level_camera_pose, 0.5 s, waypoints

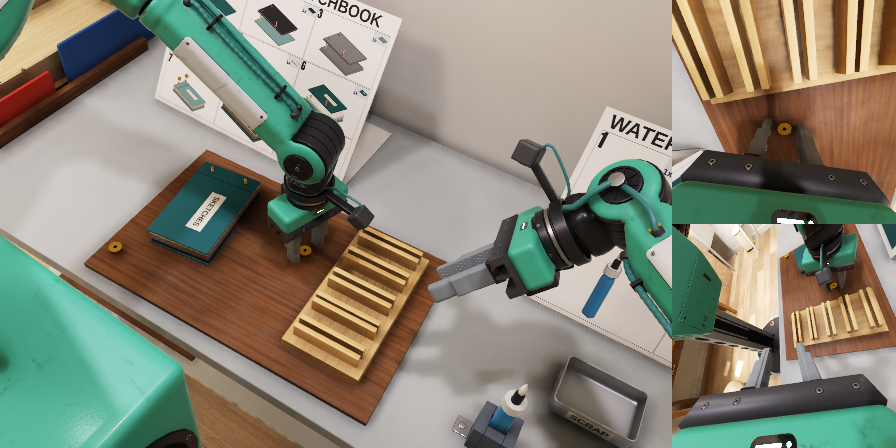R 163 556 398, -73 68 2, 39 39 84, 36. L 6 744 584, 0 100 1, -76 0 -64, 36. Base. Camera 771, 5 76 65, 100 -7 0
R541639349427568502539539584036 L502686396500600501424500436036 B500500500

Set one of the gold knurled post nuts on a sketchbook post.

L502686396500600501424501436015
